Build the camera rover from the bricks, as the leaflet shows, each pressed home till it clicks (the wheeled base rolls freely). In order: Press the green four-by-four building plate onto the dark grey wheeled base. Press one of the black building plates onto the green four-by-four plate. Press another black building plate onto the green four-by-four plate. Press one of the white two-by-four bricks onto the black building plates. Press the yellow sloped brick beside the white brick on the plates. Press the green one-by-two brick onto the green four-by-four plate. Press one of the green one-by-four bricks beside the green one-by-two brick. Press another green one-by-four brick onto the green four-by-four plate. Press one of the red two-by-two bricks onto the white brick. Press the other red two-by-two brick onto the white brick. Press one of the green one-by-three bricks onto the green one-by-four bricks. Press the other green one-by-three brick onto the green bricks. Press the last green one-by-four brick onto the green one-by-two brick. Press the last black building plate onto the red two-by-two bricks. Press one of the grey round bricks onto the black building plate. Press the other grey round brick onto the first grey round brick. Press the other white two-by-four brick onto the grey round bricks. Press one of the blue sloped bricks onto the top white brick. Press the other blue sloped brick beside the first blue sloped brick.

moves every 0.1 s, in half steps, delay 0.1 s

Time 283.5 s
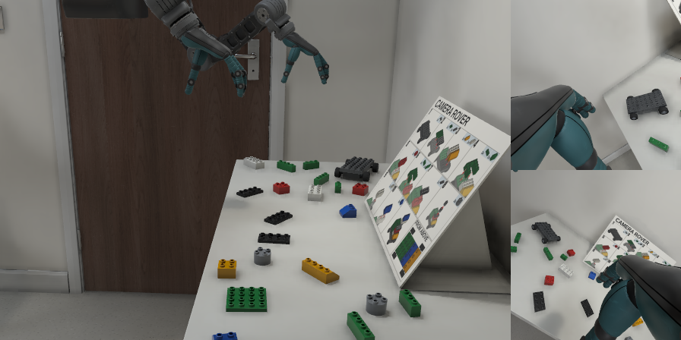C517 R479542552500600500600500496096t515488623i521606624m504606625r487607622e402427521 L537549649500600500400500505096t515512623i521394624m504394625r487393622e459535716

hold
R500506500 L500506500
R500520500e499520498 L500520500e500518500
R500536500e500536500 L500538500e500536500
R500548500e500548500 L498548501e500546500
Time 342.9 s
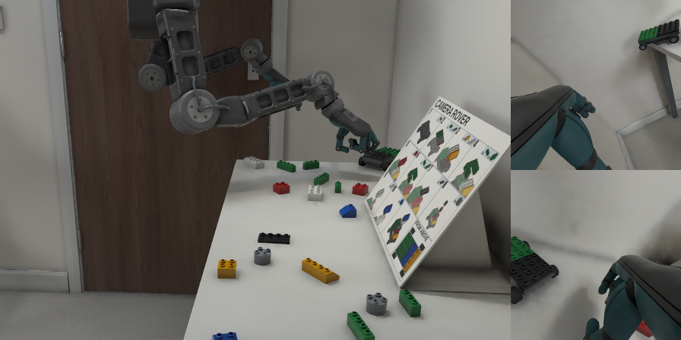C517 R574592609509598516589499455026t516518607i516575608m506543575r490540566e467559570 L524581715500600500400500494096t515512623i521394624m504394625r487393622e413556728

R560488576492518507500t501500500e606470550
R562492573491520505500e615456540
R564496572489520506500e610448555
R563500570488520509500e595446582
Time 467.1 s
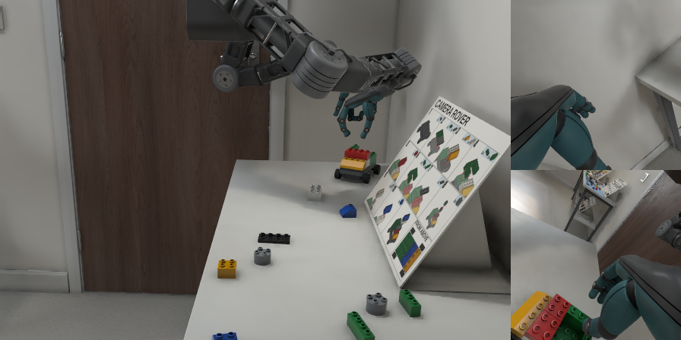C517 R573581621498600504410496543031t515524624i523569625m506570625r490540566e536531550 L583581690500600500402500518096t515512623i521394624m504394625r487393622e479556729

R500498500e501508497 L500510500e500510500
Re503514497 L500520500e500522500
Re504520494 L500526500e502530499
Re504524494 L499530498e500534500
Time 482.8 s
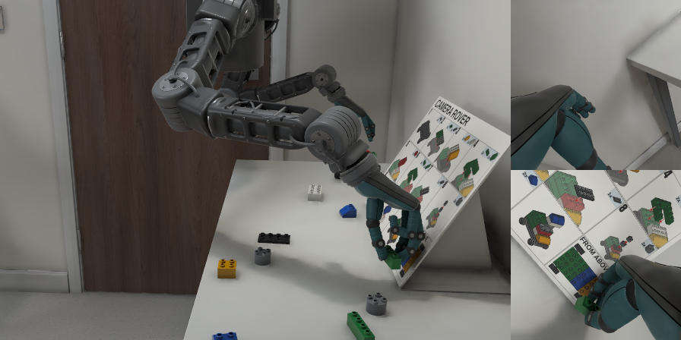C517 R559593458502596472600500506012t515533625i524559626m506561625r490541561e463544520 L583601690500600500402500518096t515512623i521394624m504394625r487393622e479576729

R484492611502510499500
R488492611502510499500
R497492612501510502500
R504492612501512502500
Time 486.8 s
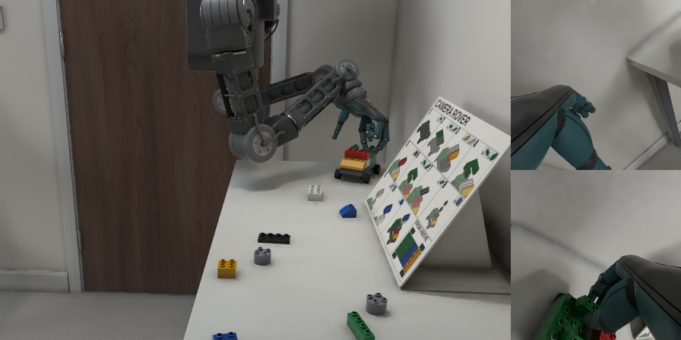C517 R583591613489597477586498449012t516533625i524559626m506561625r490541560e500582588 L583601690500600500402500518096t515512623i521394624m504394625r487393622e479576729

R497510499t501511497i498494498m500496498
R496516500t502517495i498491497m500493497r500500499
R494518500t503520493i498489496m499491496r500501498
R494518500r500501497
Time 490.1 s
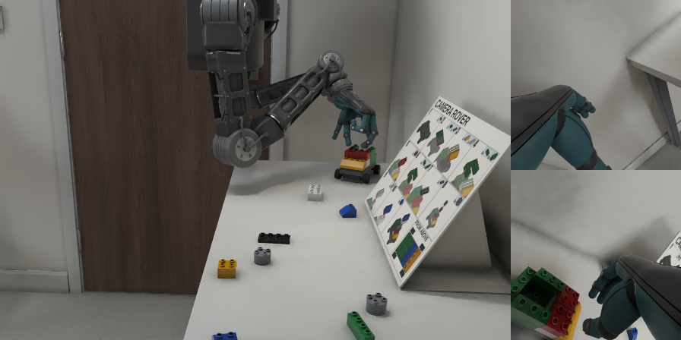C517 R569583598490597479582496443031t514524625i524569625m506570625r490541566e490583580 L583601690500600500402500518096t515512623i521394624m504394625r487393622e479576729

R491508390502514495500e443494468
R495506384501514497500e446494486
R485506386501510497500e444490481
R469506388501508497500e437486464
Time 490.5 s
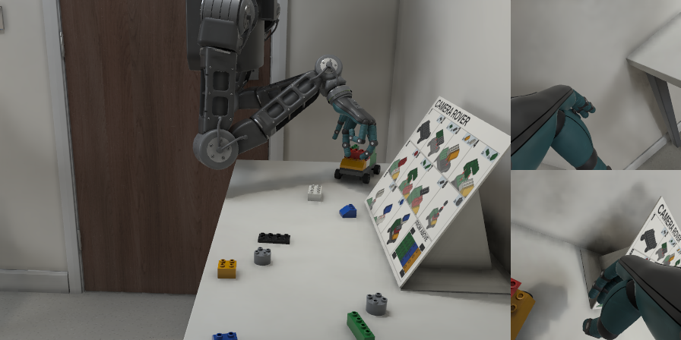C517 R565585575491598482576495435031t514524625i524569625m506570625r490541566e477582573 L583601690500600500402500518096t515512623i521394624m504394625r487393622e479576729

R458506390499508498500e431480460
R455504391499508498500
R455504393501508497500
R455506393501508497500
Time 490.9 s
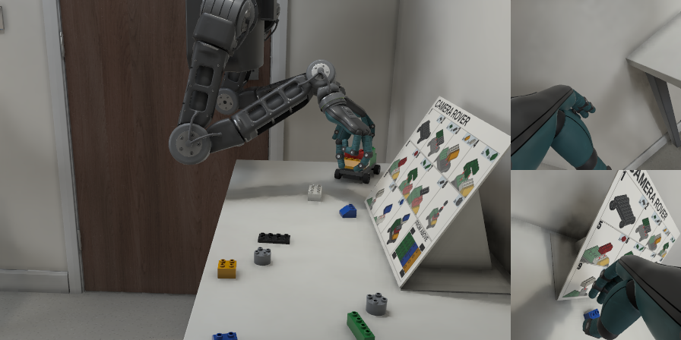C517 R557586552492598484572495431031t514524625i524569625m506570625r490541566e463578566 L583601690500600500402500518096t515512623i521394624m504394625r487393622e479576729

R454504394501508497500
R445504399501508497500
R434506405501510497500
R421508416501512497500
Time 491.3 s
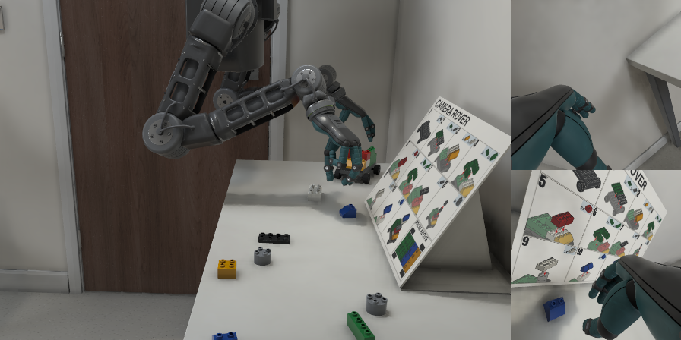C517 R547586530493599486568495427031t514524625i524569625m506570625r490541566e450573563 L583601690500600500402500518096t515512623i521394624m504394625r487393622e479576729

R412508424500512496500e425462528
R404506433500514496500
R402508439503516497500
R416510429503518497500
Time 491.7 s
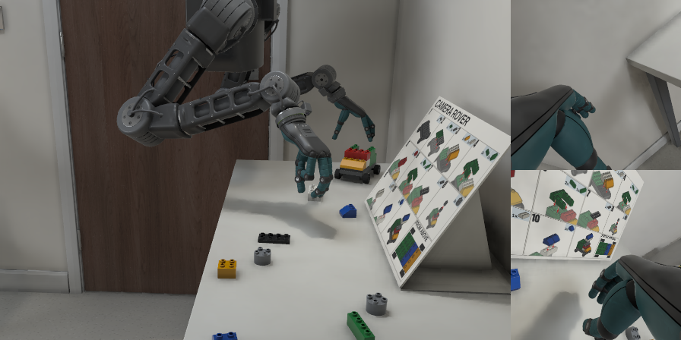C517 R528588515494599488561494421031t514524625i524569625m506570625r490541566e435565569 L583601690500600500402500518096t515512623i521394624m504394625r487393622e479576729

R435510411503518497500
R454508395503516497500e501494474
R467506389503514497500e511496455
R474506386501514497500e520500445
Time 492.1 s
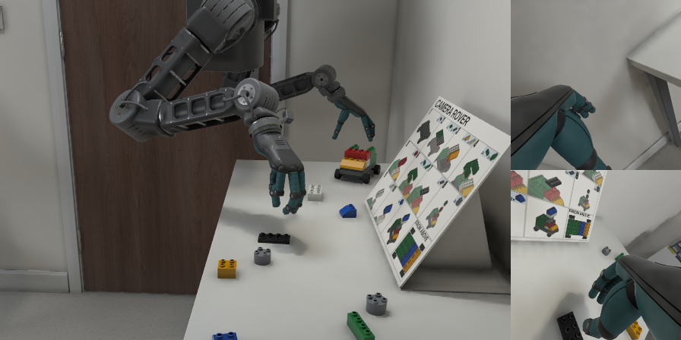C517 R516590496496600492551495414031t514524625i524569625m506570625r490541566e430562571 L583601690500600500402500518096t515512623i521394624m504394625r487393622e479576729

R479508386501514497500e528502443
R489508386501514497500e534500436
R502506386503514497500
R520506388503512497500
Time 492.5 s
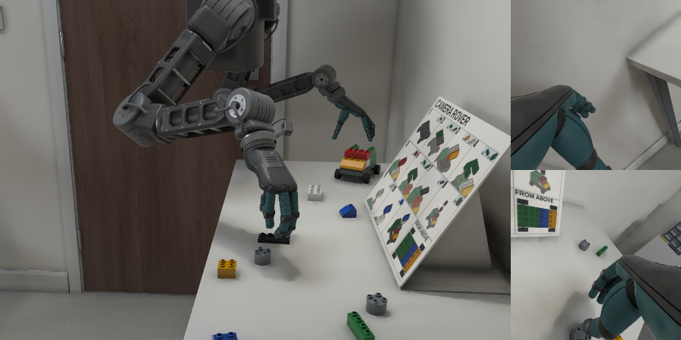C517 R513591472497600494542496410031t514524625i524569625m506570625r490541566e435562558 L583601690500600500402500518096t515512623i521394624m504394625r487393622e479576729

R536506390501512497500
R550508396502512499500
R558508399502512499500
R558506399500512500500
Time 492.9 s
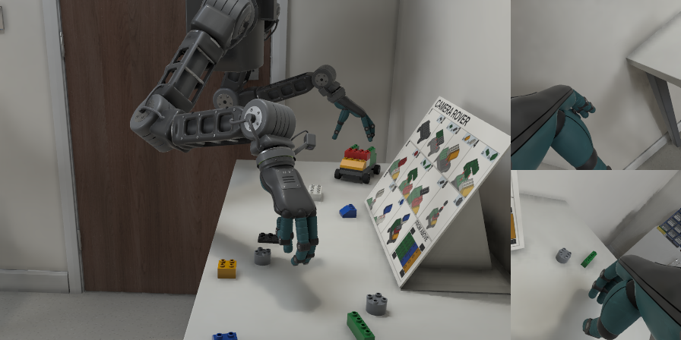C517 R521592449498600498534498406031t514524625i524569625m506570625r490541566e449560541 L583601690500600500402500518096t515512623i521394624m504394625r487393622e479576729

R558506399499512498500
R558508399501510497500e590454428
R558508403502510499500e596446432
R547504420500510500500e588450450
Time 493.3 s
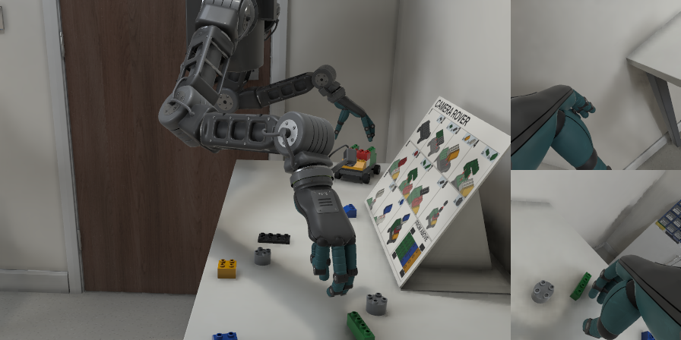C517 R532594428500600500526500404031t514524625i524569625m506570625r490541566e467553526 L583601690500600500402500518096t515512623i521394624m504394625r487393622e479576729

R536500442
R519502471498502501500
hold
R500502500
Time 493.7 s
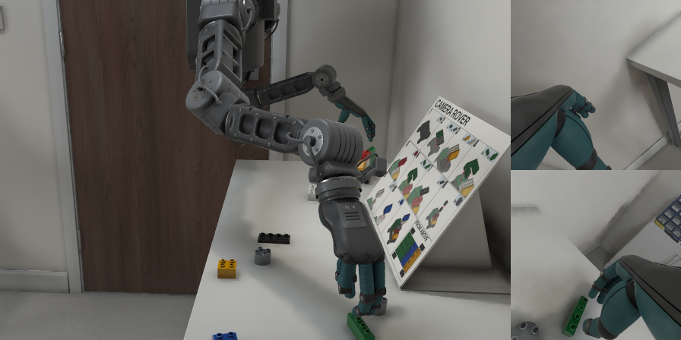C517 R538594418500600501522501403031t514524625i524569625m506570625r490541566e483544518 L583601690500600500402500518096t515512623i521394624m504394625r487393622e479576729

hold
R502504499t501495500i500505500m500505500
R511520500500502500500t501483500i500517500m500517500
R518536502t500476500i500524500m500524500
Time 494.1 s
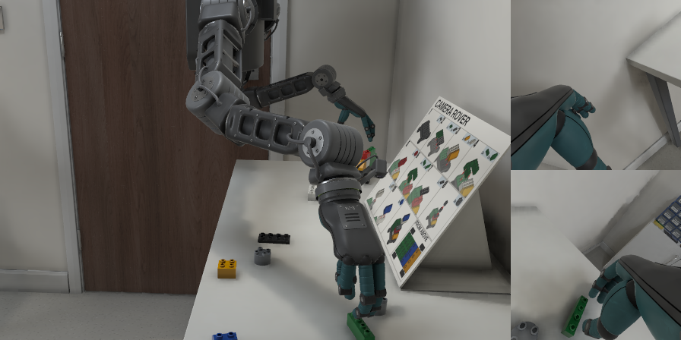C517 R539595418500600500522500403036t515521625i524572626m507573625r490541566e483545518 L583601690500600500402500518096t515512623i521394624m504394625r487393622e479576729

R513540501
R504536500
R500528500
R500520500
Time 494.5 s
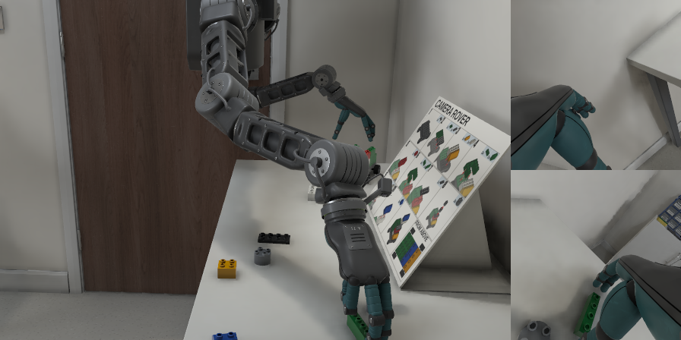C517 R541603418500600500522500402080t515500625i524594626m507594625r490541566e487545518 L583601690500600500402500518096t515512623i521394624m504394625r487393622e479576729

R500510500
hold
R500500500
hold
Rt500504500i500495500m500495500
hold
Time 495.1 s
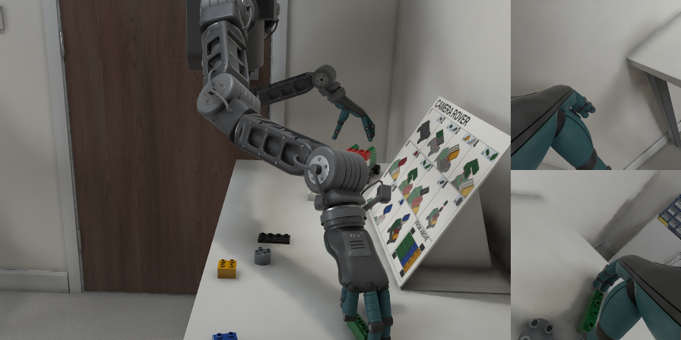C517 R541604418500600500521500402080t515499625i524594625m507594625r490541566e488546519 L583601690500600500402500518096t515512623i521394624m504394625r487393622e479576729

Rm500495500
Rt500503500i500495500m500495500
Rt500503500m500495500
Rt500503500i500495500m500495500
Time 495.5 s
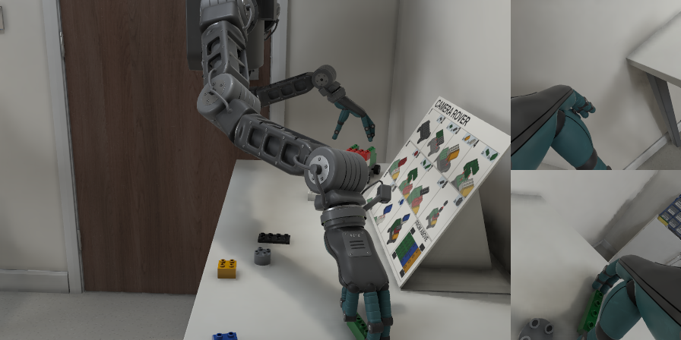C517 R541604418500600500521500402070t515503625i524588625m506588625r490541566e488546519 L583601690500600500402500518096t515512623i521394624m504394625r487393622e479576729

Rt500503500i500495500m500495500
Rt500504500i500495500m500495500
Ri500495500m500495500
Rt500501500i500499500m500499500
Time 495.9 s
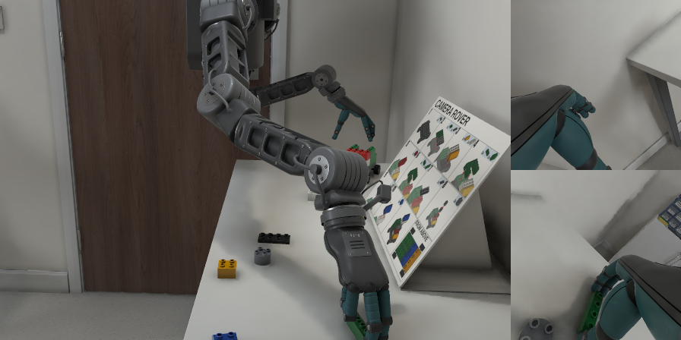C517 R541604418500600500521500402061t515506625i524582626m506582626r490541566e488546519 L583601690500600500402500518096t515512623i521394624m504394625r487393622e479576729

Rt500506500i500498500m500498499r500500498
Rr500500497
Rm500497500
Rt501506500i499497500m500497500r500500497
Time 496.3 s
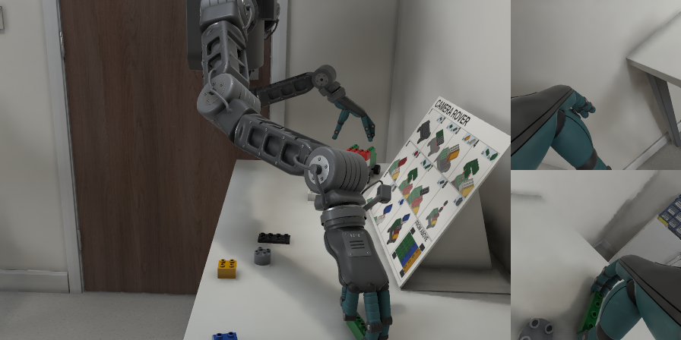C517 R541604418500600500521500402061t515507625i524582626m506582625r490541564e488546519 L583601690500600500402500518096t515512623i521394624m504394625r487393622e479576729

Rr500500497
hold
Rt500506500r500501498
R500498500
R500482500
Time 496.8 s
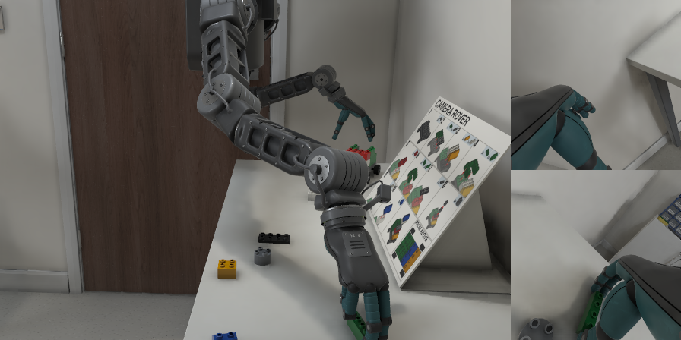C517 R541604418500600500521500402060t515507625i524582626m506582626r490541560e488546519 L583601690500600500402500518096t515512623i521394624m504394625r487393622e479576729

R501466502500504500500
R499462509500518500500
R498470518500532500500
R498482524500538500500
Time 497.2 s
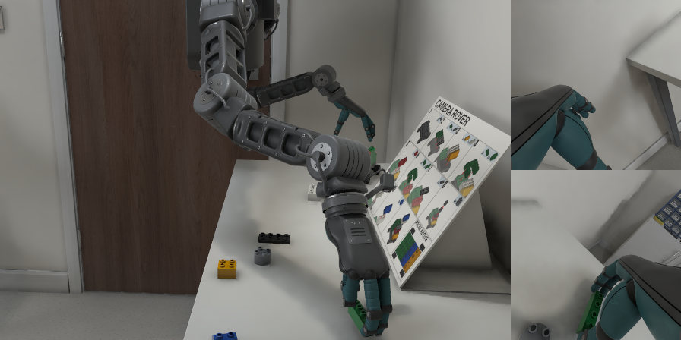C517 R541599419500600500516500401060t515507625i524582626m506582626r490542560e486546519 L583601690500600500402500518096t515512623i521394624m504394625r487393622e479576729

R497492527498540501500
R498496524498540501500
R498496524500540500500
R498496524500538500500
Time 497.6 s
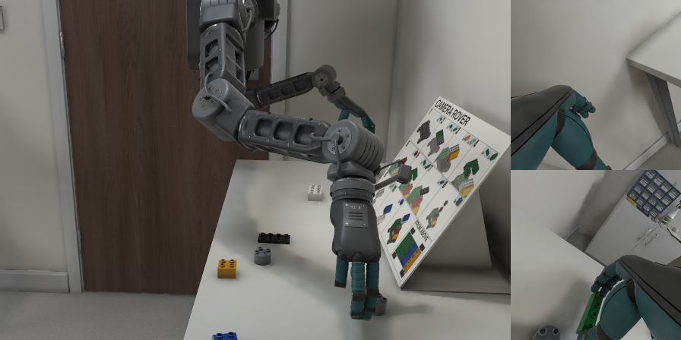C517 R540597424500600499488499401060t515507625i524582626m506582626r490542560e486549521 L583601690500600500402500518096t515512623i521394624m504394625r487393622e479576729

R498498524501538502500
R498500524501540502500
R498498524500540500500
R499500526500540500500
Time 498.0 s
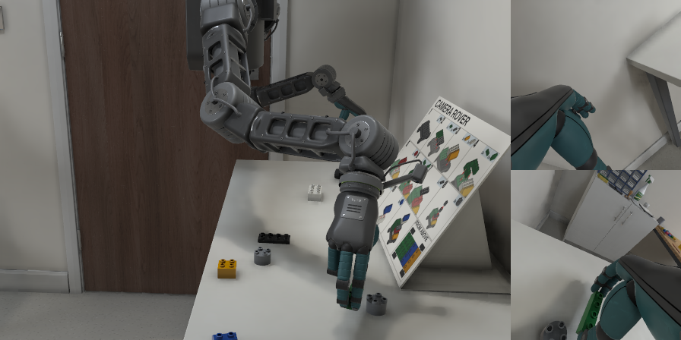C517 R540596429500600500460500408060t515507625i524582626m506582626r490542560e490551522 L583601690500600500402500518096t515512623i521394624m504394625r487393622e479576729

R498500524499538503500
R498500524499538503500t499506500i500497500r500500499
R498500524501540502500
R498498524500540500500
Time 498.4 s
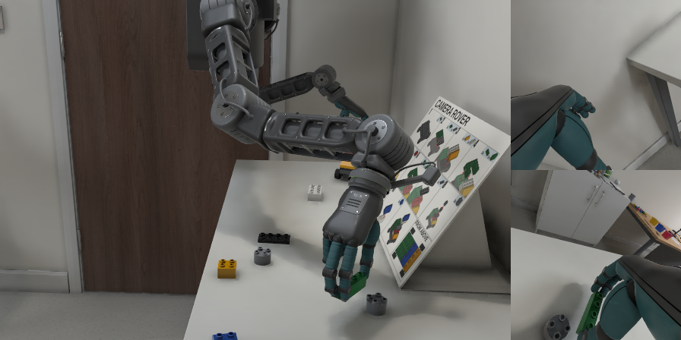C517 R539596434500600499436500423060t515507625i524582626m506582626r490542560e495551524 L583601690500600500402500518096t515512623i521394624m504394625r487393622e479576729

R498498524500540500500
R498500524500538500500
R498500524501538502500
R498500524501540502500
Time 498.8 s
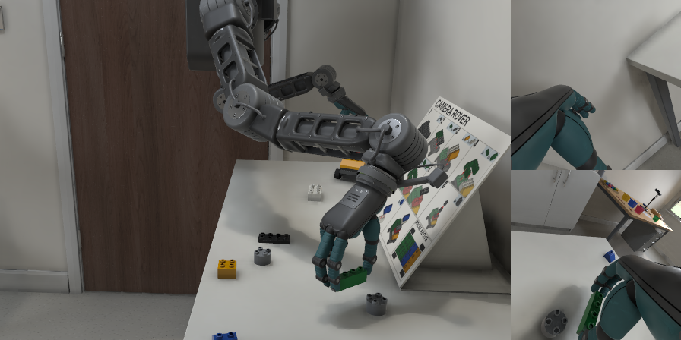C517 R539596439501600500417500445060t514507624i524582626m506582626r490542559e502551525 L583601690500600500402500518096t515512623i521394624m504394625r487393622e479576729

R499500526500540500500
R497500525500540500500
R497500525501540502500
R498498524499540503500
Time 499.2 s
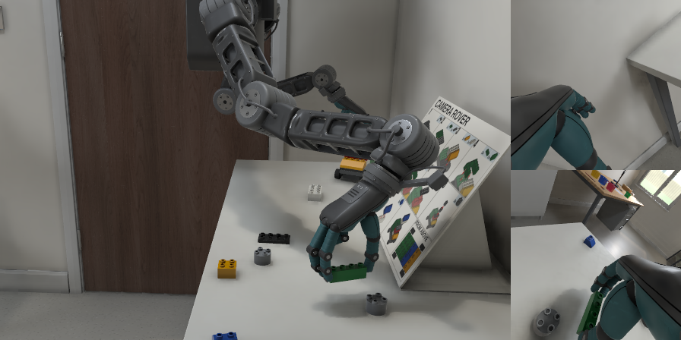C517 R538596444501600500404501471060t514507624i524582626m506582626r490542559e508549525 L583601690500600500402500518096t515512623i521394624m504394625r487393622e479576729

R498498524498538501500
R498500524500536500500
R498500522500536500500e533488507
R500496522500538500500e552488519
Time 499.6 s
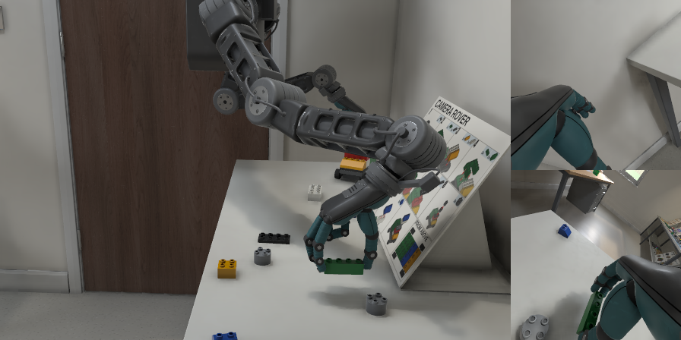C517 R538596449500600500400500499060t514507624i524582626m506582626r490542559e512546526 L583601690500600500402500518096t515512623i521394624m504394625r487393622e479576729

R500498523500538500500e557486521
R499500526501538502500e551480517
R498500524501538502500e541472512
R498500524498540501500e535474508
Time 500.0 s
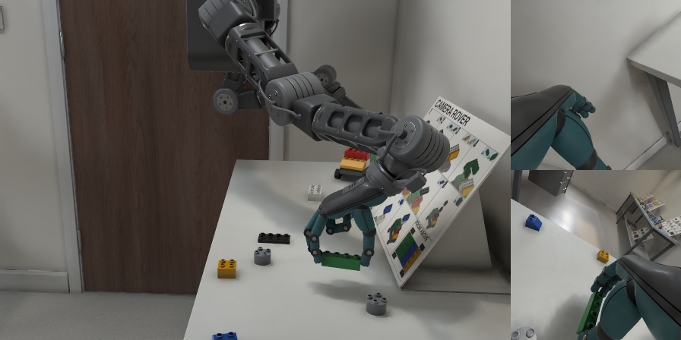C517 R537596454501600500404501527060t514507624i524582626m506582626r490542559e523543529 L583601690500600500402500518096t515512623i521394624m504394625r487393622e479576729

R498500524498540501500e530474506
R499500526501538502500e525476503
R498500524501538502500e520476501
R498502522501540502500t501506500e515478501
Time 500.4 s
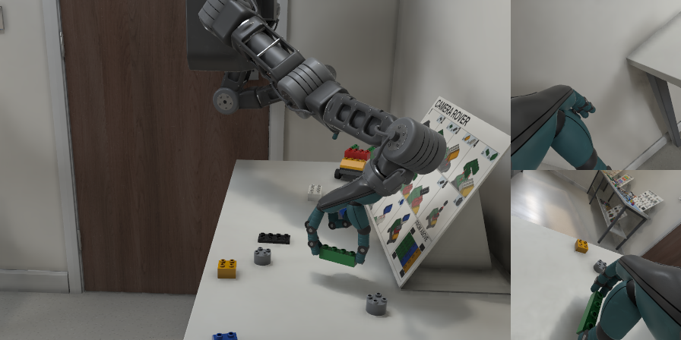C517 R537596459500600500415500553060t514507624i524582626m506582626r490542559e529538531 L583601690500600500402500518096t515512623i521394624m504394625r487393622e479576729

R496502523498540501500e517482500
R497506525500540500500e512486504
R498510524500538500500e510488503
R498522518500528500500e504492499
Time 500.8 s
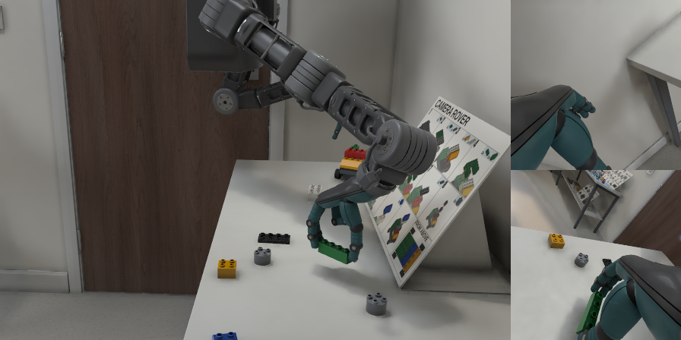C517 R536597464500600500434500576060t515507624i524582626m506582626r490542559e533534531 L583601690500600500402500518096t515512623i521394624m504394625r487393622e479576729

R497532510500518500500e495494493
R500530504e490498491
R501522502e491502493
R500514500
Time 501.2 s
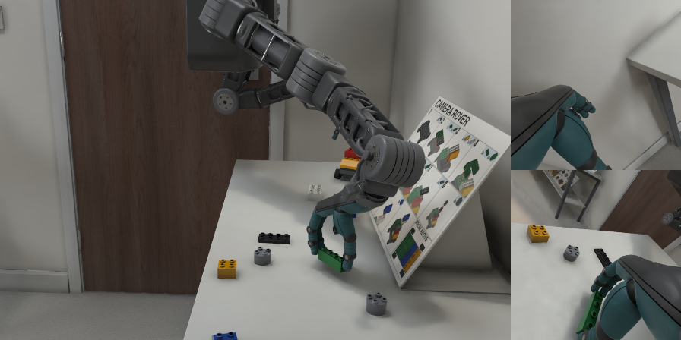C517 R536603467500600500447500585060t515507624i524582626m506582626r490542559e532533530 L583601690500600500402500518096t515512623i521394624m504394625r487393622e479576729

R499510498
R499506498
hold
hold
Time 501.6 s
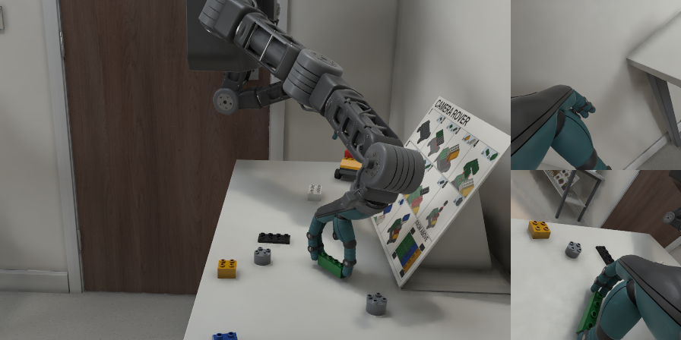C517 R536605467500600500446500584060t515507624i524582626m506582626r490542559e531533529 L583601690500600500402500518096t515512623i521394624m504394625r487393622e479576729

R501502502
R501504502
hold
hold
hold
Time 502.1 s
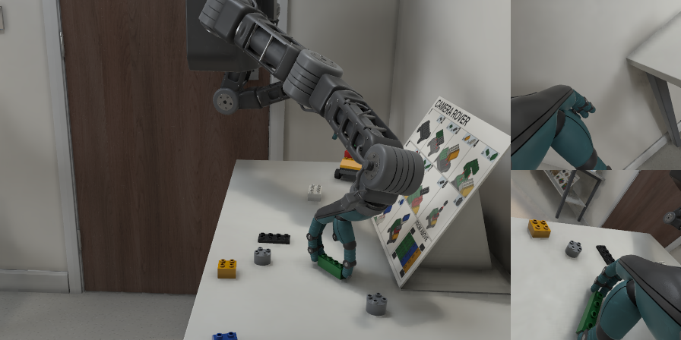C517 R536606467500600500446500584060t515507624i524582626m506582626r490542559e531534530 L583601690500600500402500518096t515512623i521394624m504394625r487393622e479576729

R500504500
R500506500
R500506500
R500504500
hold
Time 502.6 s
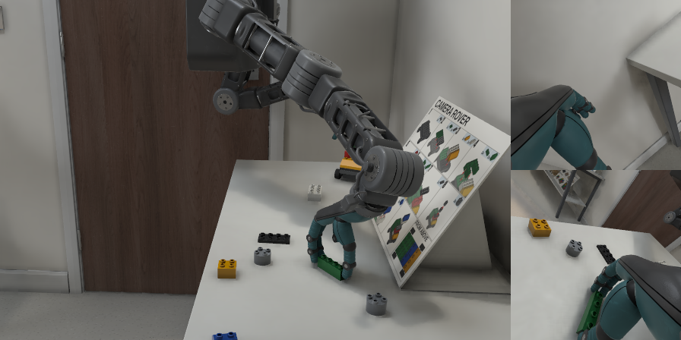C517 R536606467500600500446500584060t515507624i524582626m506582625r490542559e530534529 L583601690500600500402500518096t515512623i521394624m504394625r487393622e479576729

hold
Rt500503500i500498500m500498500
Rt499500500i500499500m500499500
Rt500498500i500502500m500502500
Rt500496500i500505500m500505500
Rt500491500i500512500m500512500r500499502
Rt500494500i500510500m500510500r500499504
Rt500498500i500505500m500506500r500499505
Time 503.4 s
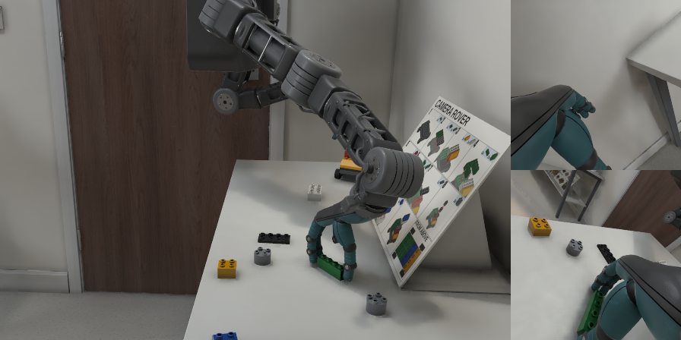C517 R536607467500600500446500584071t515502624i524588626m507588626r490541559e530534529 L583601690500600500402500518096t515512623i521394624m504394625r487393622e479576729

Rr500500504
Rr500500503
hold
R500496500
